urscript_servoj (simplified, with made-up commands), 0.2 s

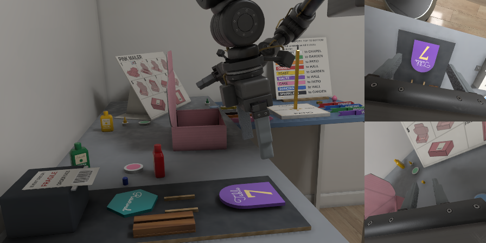R joints 33 56 -78 110 22 -39 84, 566 -301 136, 87 17 -47, 0 -94 -34, 32. L joints 88 59 -122 125 -63 -10 -8, 320 363 124, -16 -6 -99, -34 94 0, 100. Torso joints 856. Base. Camera 298 918 305, 27 -93 -25, -96 -27 -5
right: servoj([0.5833, 0.9810, -1.3645, 1.9213, 0.3763, -0.6787, 1.4594])
right: rq_move(182)
left: servoj([1.5354, 1.0261, -2.1336, 2.1875, -1.1005, -0.1763, -0.1340])
left: rq_move(24)
set_torso([0.856])
set_base([0.000, 0.000, 0.0000])

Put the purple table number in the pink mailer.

right: servoj([0.5830, 0.9800, -1.3647, 1.9210, 0.3776, -0.6794, 1.4579])
left: servoj([1.4144, 0.9943, -2.1386, 2.0881, -1.0158, -0.2343, -0.2115])
set_base([0.000, 0.000, 0.0001])
